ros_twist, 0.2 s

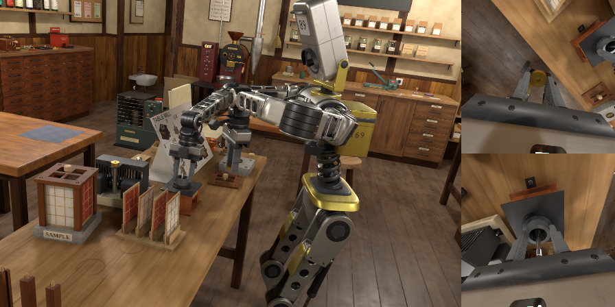R 504 39 114, 5 16 -99, -97 26 -1, 44. L 344 199 243, 0 0 -100, 34 -94 0, 32. Base. Camera 422 1307 663, -6 -94 -33, -99 2 11

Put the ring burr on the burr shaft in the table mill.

right_twist: {linear: {x: 0.000, y: 0.000, z: -0.006}, angular: {x: 0.00, y: 0.00, z: 0.00}}
right_gripper: {position: 0.034}
left_twist: {linear: {x: 0.000, y: 0.000, z: 0.000}, angular: {x: 0.00, y: 0.00, z: 0.00}}
left_gripper: {position: 0.022}
cmd_vel: {linear: {x: 0.000, y: 0.000}, angular: {z: 0.00}}
